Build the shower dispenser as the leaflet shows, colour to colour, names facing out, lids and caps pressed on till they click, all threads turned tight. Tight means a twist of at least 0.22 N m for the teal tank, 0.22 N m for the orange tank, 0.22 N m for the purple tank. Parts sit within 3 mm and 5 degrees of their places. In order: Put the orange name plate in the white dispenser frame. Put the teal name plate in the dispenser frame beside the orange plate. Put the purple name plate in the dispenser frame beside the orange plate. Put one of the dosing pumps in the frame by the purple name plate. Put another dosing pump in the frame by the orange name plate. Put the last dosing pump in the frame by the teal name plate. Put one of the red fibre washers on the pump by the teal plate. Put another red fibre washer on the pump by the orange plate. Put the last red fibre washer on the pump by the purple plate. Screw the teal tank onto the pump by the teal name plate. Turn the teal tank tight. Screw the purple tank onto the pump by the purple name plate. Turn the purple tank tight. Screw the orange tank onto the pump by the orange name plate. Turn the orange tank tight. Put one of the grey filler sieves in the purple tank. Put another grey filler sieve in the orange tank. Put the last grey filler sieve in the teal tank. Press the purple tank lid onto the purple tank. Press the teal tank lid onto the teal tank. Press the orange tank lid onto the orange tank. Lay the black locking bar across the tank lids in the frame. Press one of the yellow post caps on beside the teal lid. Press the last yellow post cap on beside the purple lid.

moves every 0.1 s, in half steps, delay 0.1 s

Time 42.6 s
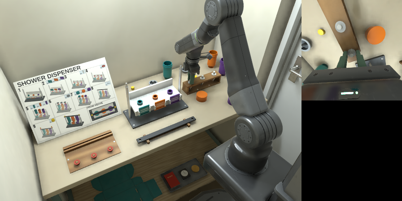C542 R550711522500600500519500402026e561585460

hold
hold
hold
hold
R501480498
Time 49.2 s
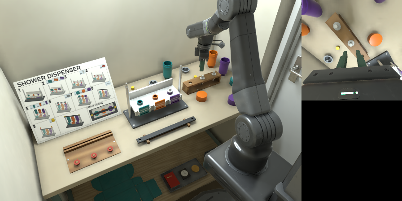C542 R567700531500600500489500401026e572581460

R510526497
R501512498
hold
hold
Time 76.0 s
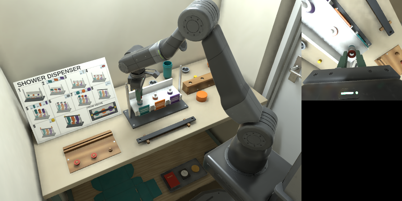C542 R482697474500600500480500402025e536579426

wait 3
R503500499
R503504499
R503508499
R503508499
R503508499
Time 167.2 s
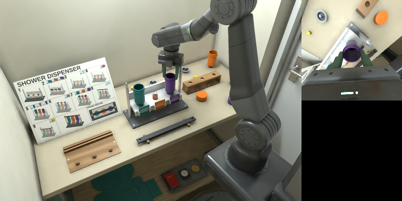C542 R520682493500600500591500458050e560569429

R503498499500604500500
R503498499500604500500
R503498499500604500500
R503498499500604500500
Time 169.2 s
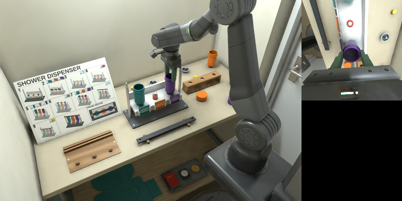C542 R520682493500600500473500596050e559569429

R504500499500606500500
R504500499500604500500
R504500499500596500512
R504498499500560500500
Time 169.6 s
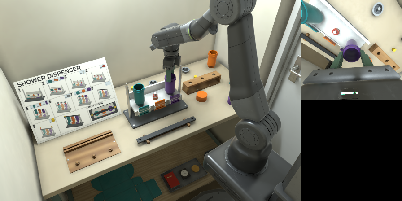C542 R520682493500600500539500592050e559569429

R504498499500522500500
hold
hold
R501500498
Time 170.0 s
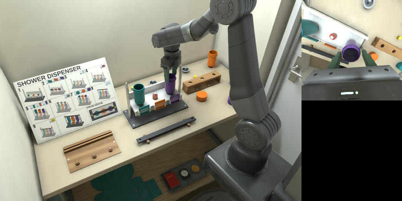C542 R520682493500600500555500583062e559569429

R501500498500492500500
R501498498500458500500
R501498498502422501500
R501498498502406501500
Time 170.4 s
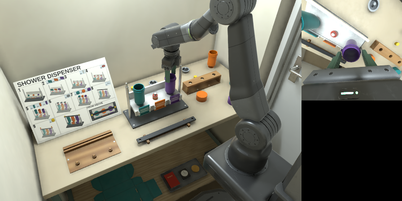C542 R520682493500600500536500593062e559569429

R503498499500402500500
R503500499500402500500
R503500499500402500500
R501498498500402500500
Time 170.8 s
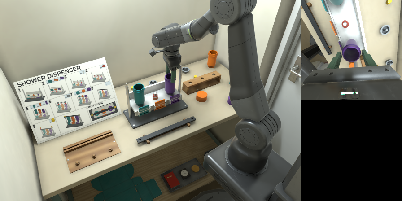C542 R520682493500600500465500594062e559569429

R501498498500402500500
R501498498500402500500
R503498499500410500500
R503498499500444500500
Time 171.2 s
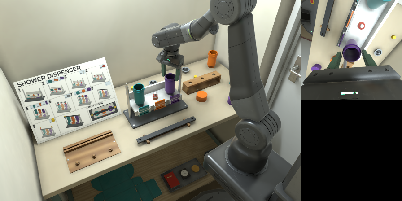C542 R520682493500600500408500539062e559569429

R503500499500480500500
hold
R501498498500500500460
R501498498500500500460
R501498498500500500460
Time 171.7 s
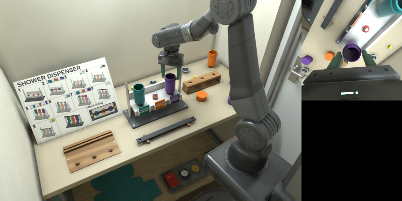C542 R520682493500600500405500530062e559569429

hold
R503500499500500500460
R503500499500500500490
R503500499500508500490
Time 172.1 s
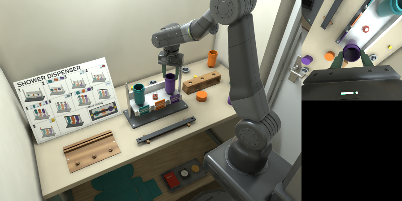C542 R520682493500600500405500530051e559569429

R503500499500544500490
R503500499500584500500
R503500499500602500500
R501500498500606500500
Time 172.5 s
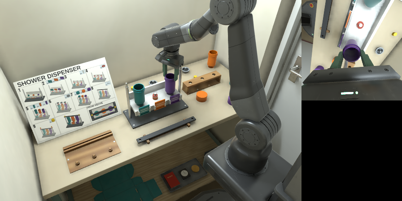C542 R520682493500600500426500567051e559569429

R501500498500606500500
R501500498500602500500
R501500498500582500500
R500500500500558500500
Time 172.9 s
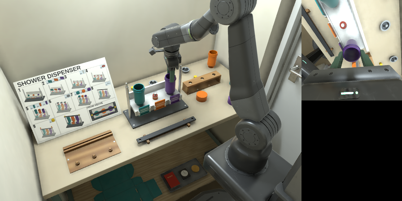C542 R520682493500600500498500600051e559569429

R502500501500542500500
R502498501500534500500
R502498501500522500500
hold
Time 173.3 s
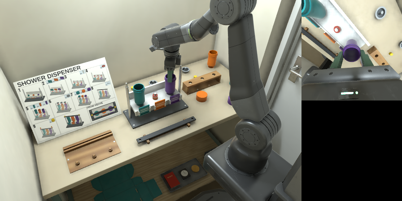C542 R520682493500600500521500598051e559569429

hold
R500498500500504500513
hold
hold
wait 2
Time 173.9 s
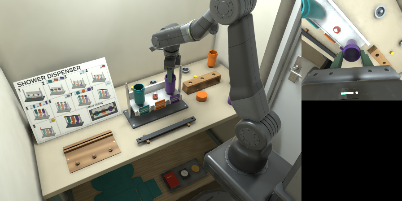C542 R520682493500600500522500597056e559569429

R503500499
hold
hold
hold
R503476499
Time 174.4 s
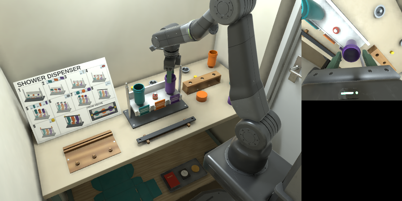C542 R520683493500600500524500597064e559569429

R503454499500498500510
R509440505500492500500
R516438516500482500500
R530448536500466500500
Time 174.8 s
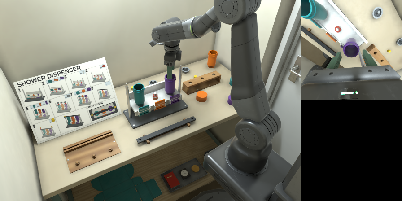C542 R521673494500600500519500598067e563566426

R546462556500448500500
R561480574500432500500
R571494584500422500500
R574508587500416500500
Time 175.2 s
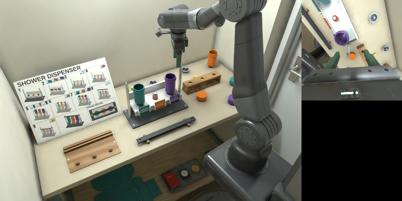C542 R530666505500600500484500599074e566567430

R575518589502414501500
R575526589502414501500
R575528589500414500500
R574528587501414498500
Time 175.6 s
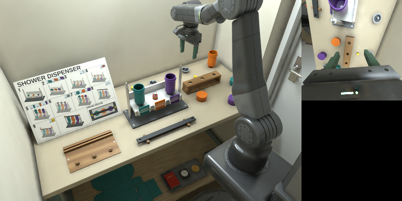C542 R546670524499600500429500570074e568572443

R574528587503414499500
R574528587502414501500
R575528589502414501500
R573528589503414499500
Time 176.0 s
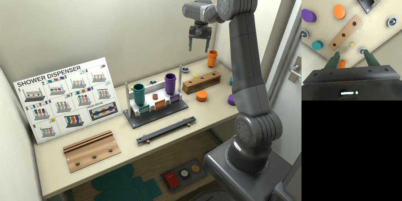C542 R564677547499600499400499505074e573584463

R574528587501414498500
R572526586501414498500
R570528585502418501500
R561528574502428501500
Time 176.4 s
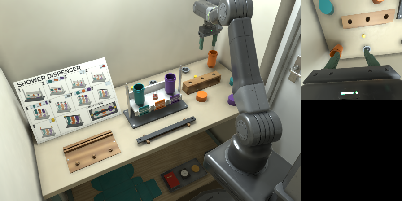C542 R578682564500600499413499451074e577595476

R551532560503440499500
R536538542503454499500
R524542527502470501500
R512536515502484501500
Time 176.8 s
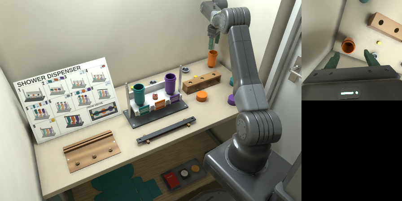C542 R590691578500600499446499416074e583612489

R505526504
hold
hold
R499498497
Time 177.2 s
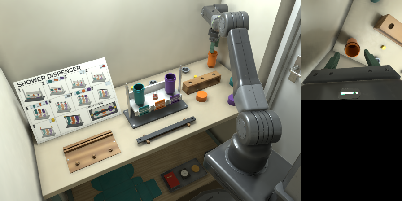C542 R591696580500600500450500414074e583614490

hold
hold
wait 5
R498496495
hold
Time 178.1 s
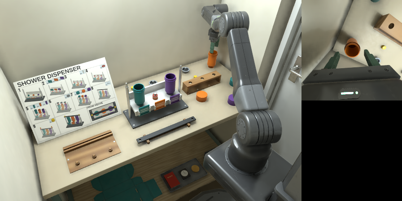C542 R591696580500600500449500414074e583614490

hold
hold
R499514497
R499530497
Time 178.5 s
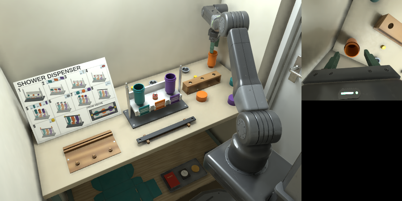C542 R591696580500600500449500414074e583614490

R499532497
R499522497
R499510496
hold
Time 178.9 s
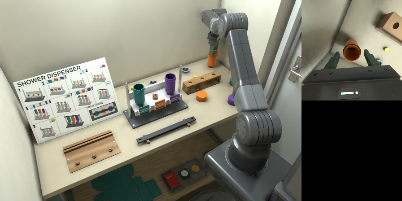C542 R591703580500600500449500414074e583616491

hold
R501498498500500500460
R501498498500500500460
R499498497500500500460
hold
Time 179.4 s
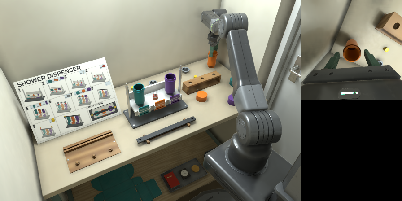C542 R591703580500600500449500414074e583616491

hold
R501498498500500500460
R501498498500500500490
R499498497500500500490
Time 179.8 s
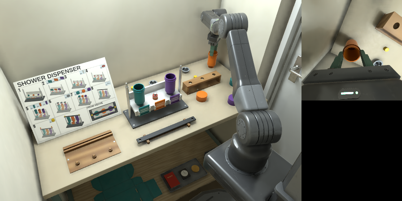C542 R591703580499600500450500414051e583616491

R499498496501500498490
hold
hold
hold
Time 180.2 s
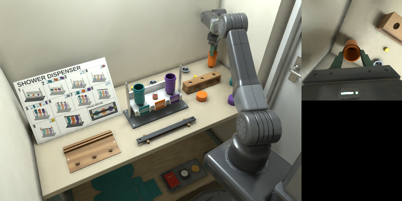C542 R591703580500600500450500414051e583616491

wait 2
R499478497500498500500
R496456494500496500500
R485442482500488500500
R472442469500478500500
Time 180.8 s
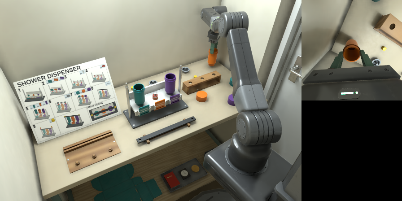C542 R590697579500600500452500412051e583614490

R459446454500464500500
R446452441500452500500
R434452427500442500500
R427452418500434500500
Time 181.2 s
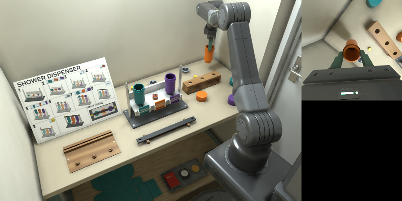C542 R579685567500600500486500401051e577598478

R424450414500432500500
R424452414498432499500
R423452416498430499500
R423452416499430502500
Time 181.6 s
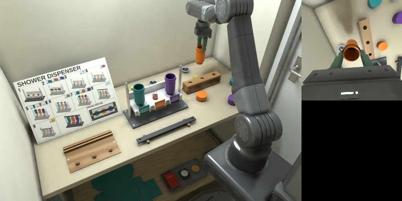C542 R562675549501600500537500407051e571584462

R424452414499432502500
R424452414500432500500
R422452414500430500500
R424454414498430499500
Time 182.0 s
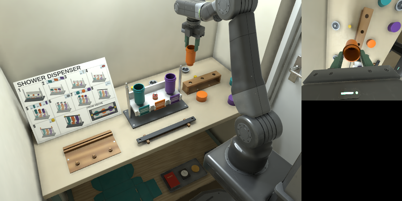C542 R547666533500600501575500433051e568576450

R425454417498432499500
R423454416499432502500
R424456414499430502500
R424460413500430500500
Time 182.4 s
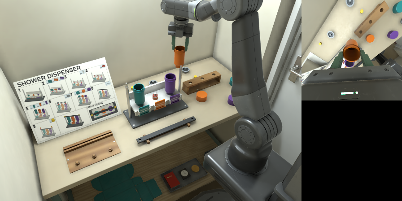C542 R530657515500600500598500480051e566569436

R422470414498430499500
R421480416497430501500
R431490423499436502500
R442498434499446502500
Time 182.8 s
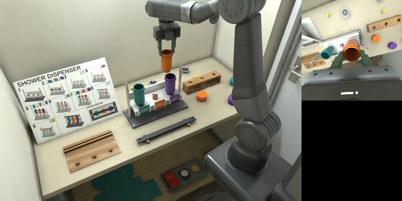C542 R513651497500600500595500532051e564566425

R455516446500458500500
R464536458500466500500
R471560467499472502500
R478576473499478502500
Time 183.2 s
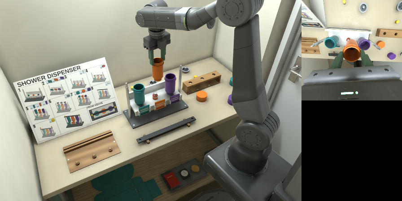C542 R503659485500600500579500561051e560566420

R486576485500488500500
R494566492500494500500
R501548496
R503528499
